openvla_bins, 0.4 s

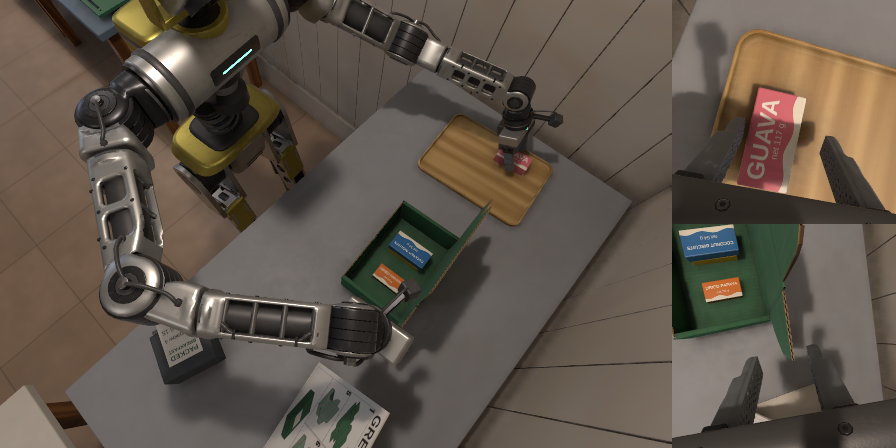R 97 187 662, 36 25 90, 76 48 -44, 42. L 496 -186 1024, 33 57 75, -59 75 -30, 71. Base. Camera 926, 0 -38 -92

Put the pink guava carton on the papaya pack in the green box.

128 128 128 128 128 128 98 128 133 141 128 128 128 164 128 128 128
